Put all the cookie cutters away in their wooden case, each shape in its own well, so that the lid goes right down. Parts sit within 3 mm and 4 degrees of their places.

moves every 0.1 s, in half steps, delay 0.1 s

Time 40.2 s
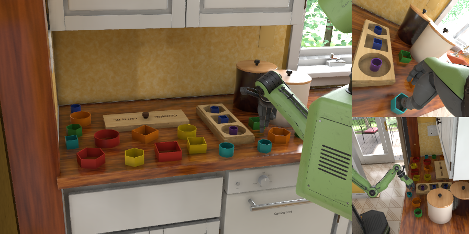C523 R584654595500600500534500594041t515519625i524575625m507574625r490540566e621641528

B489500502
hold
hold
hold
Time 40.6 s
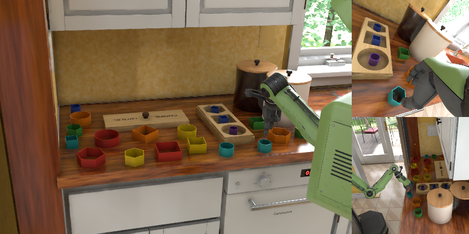C523 R586654592500600500534500594041t515519625i524575625m507574625r490540566e625641524

hold
hold
hold
hold
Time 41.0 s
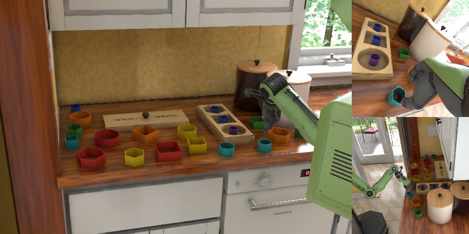C523 R586654592500600500534500594041t515519625i524575625m507574625r490540566e625641524

R498508500500498500500t500497500i500503500m500503500
R498514498t500491500i500509500m500510500
R498520498500496500500
R498522500
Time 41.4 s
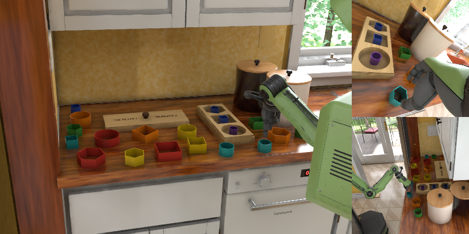C523 R585656592500600500533500594052t515514625i524581626m507581625r490540566e625642523

R498532502500496500500
R498540502500496500500
R498540500500496500500
R498534498500496500500
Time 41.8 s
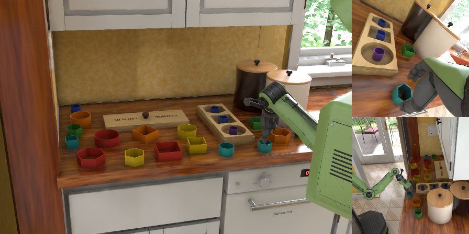C523 R585663593500600500530500595059t515510625i524584625m507584625r490540566e626644521

R498526498
R500518500500498500500
hold
R500502500
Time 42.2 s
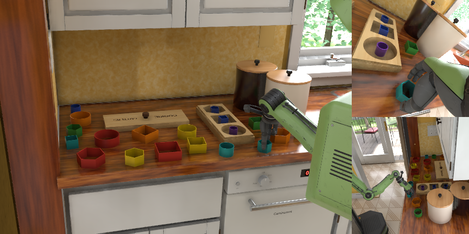C523 R585668593500600500528500596059t515510625i524584625m507584625r490540566e627646519

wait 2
Rt500506500i500495500m500495500
hold
Rt500506500i500495500m500495500
Rt500504500i500495500m500495500
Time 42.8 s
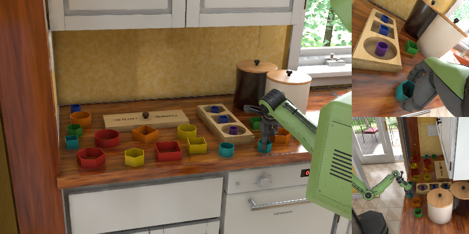C523 R585668593500600500528500596050t515515625i524579625m507580625r490540566e627646519

Rt500504500i500495500m500495500
Rt500504500i500495500m500495500
Rt499500500i500498500m500495500
Rm500499500
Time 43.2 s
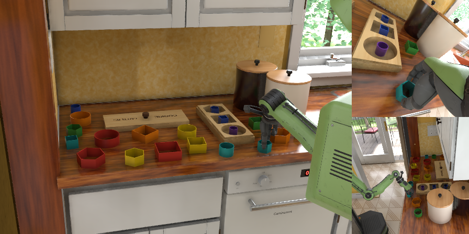C523 R585668593500600500528500596042t515518625i524575626m507574625r490540566e627646519

Rt500506499i499498499m500499499
Rt501512498i499495499m500497499r500500497
Rt502513498i499494499m499495499
Rr500500497
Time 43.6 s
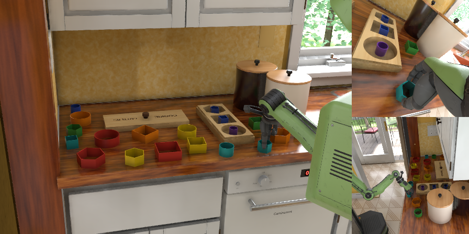C523 R585668593500600500528500596040t515519624i524574625m507574625r490540564e627646519

R500494500t501512498i499493499m500494498r500500497
R500482500500502500500
R500468500502504500500r500500497
R500456498500504500500
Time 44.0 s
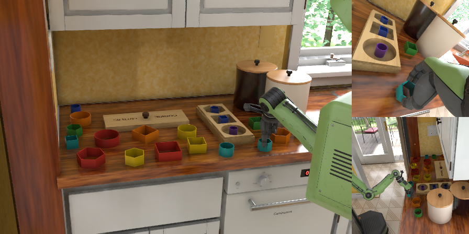C523 R585666593500600500529500596040t515519624i523574625m507573625r490540561e627645520

R497452508r500501497
R493454527
R489466549500496500500
R483476570500490500500i500494499r500501499
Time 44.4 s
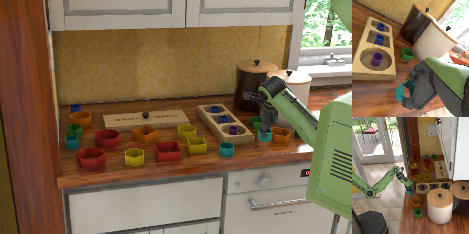C523 R584657596500600500530500595040t515519624i523574625m507573625r490541557e624642524

R478488583500486500500
R477494587500484500500
R480498576502486500500m499495499r500501499
R486498562502488500500
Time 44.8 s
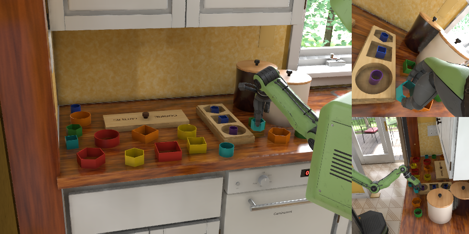C523 R580654613500600499521501598040t515519624i524574625m507573625r490542557e615633531

R492500539502492500500
hold
hold
R500500500
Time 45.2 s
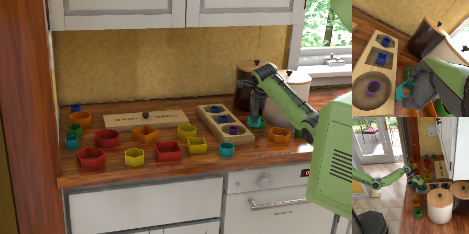C523 R579654619500600499516501599040t515519624i524574625m506574625r490543556e611627534

R500500500502500500500
hold
hold
B503500500
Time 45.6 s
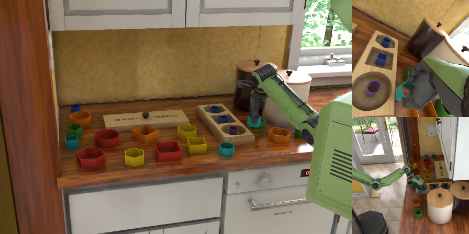C523 R579654620500600500516500599040t515519624i524574625m506574625r490543556e611628534

B512500498
B525500497
B538500495
B549500493
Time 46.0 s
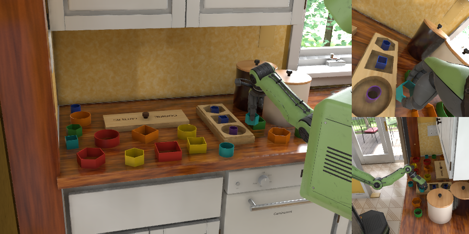C523 R576654624500600501516499599040t515519624i524574625m506574625r490543556e608628537

B557499491
B563499491
B567499492
B568500493
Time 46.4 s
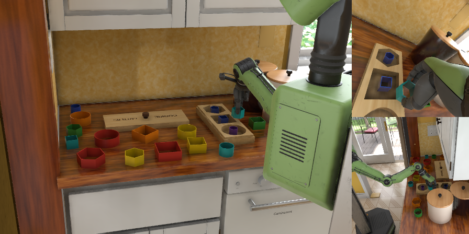C523 R564654642500600500519500598040t515519624i524574625m506574625r490543556e596628553

B565500492
B560499492
R504496498500500500500 B552499491
R504496498 B542500494
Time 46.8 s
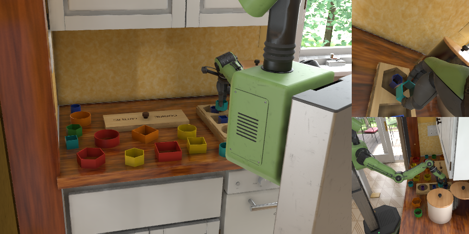C523 R551655662500600500521500598040t515519624i524574625m506574625r490543556e580628572

B529500498
B516500498
hold
hold
